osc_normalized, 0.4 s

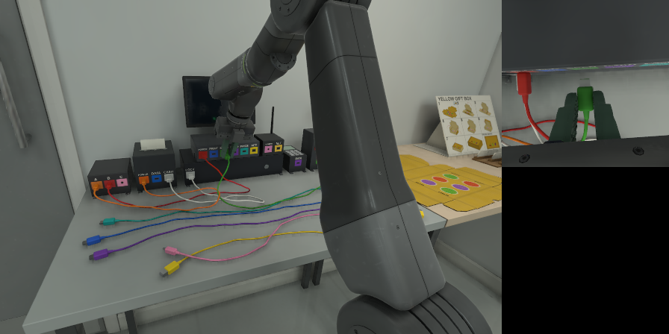R 694 58 915, 34 15 -93, 7 -99 -14, 16. Base. Camera -60 241 1195, 87 -31 -39, -32 -95 3

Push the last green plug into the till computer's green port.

[0.122, -0.001, 0.006, 0.000, 0.000, 0.000, 0.85, -0.003, 0.000, 0.000]
